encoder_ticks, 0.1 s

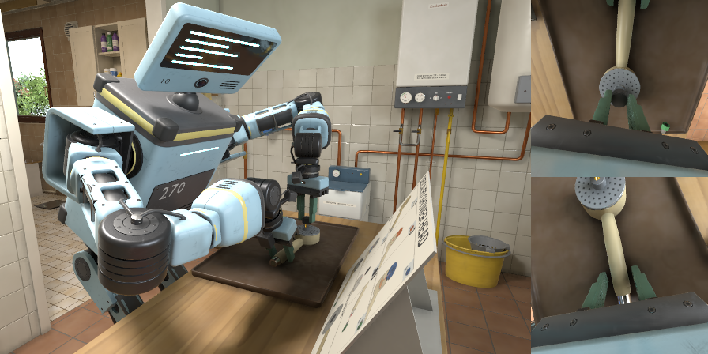R joints 101 33 -84 120 -107 65 2, 415 -3 826, 5 48 -88, 99 -11 0, 42. L joints 144 36 -117 120 -80 70 154, 431 145 883, 1 0 -100, -97 25 -1, 26. Torso joints 359. Base. Camera 713 -724 1197, -42 88 -21, 90 43 0
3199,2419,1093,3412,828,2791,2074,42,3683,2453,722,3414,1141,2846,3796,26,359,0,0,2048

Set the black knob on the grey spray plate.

3199,2420,1094,3413,828,2791,2074,2,3683,2453,722,3414,1141,2846,3796,0,359,0,0,2048
